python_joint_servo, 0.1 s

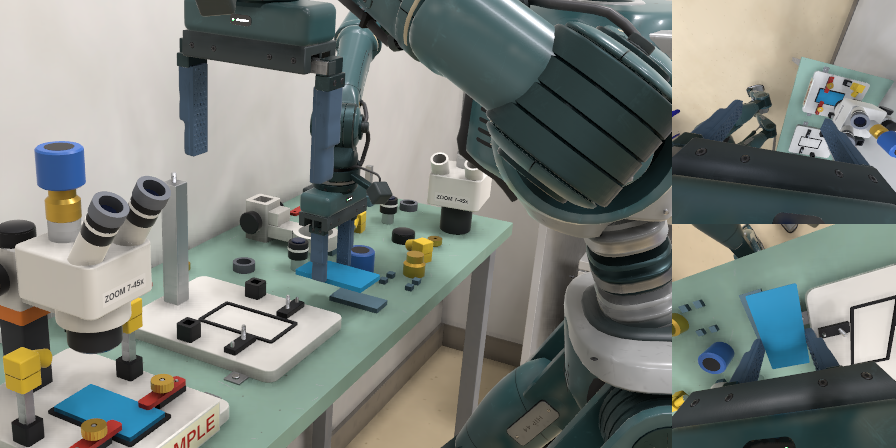R joints 99 35 -121 125 -99 65 -68, 330 -124 49, -1 0 -100, 39 92 -1, 57. L joints 151 76 -118 113 -64 112 -71, 329 366 351, 1 0 -100, 94 -35 1, 110. Torso joints 360. Base. Camera 175 1018 541, 12 -93 -35, -99 -15 4
right.servo_j([1.719, 0.616, -2.103, 2.182, -1.725, 1.140, -1.179])
right.gripper.move(0.057)
left.servo_j([2.631, 1.321, -2.063, 1.973, -1.122, 1.962, -1.247])
left.gripper.move(0.110)
torso.move(0.360)
base.move(0.000, 0.000, 0.000)

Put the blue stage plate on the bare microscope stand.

right.servo_j([1.750, 0.498, -2.028, 2.031, -1.586, 1.170, -1.259])
right.gripper.move(0.047)
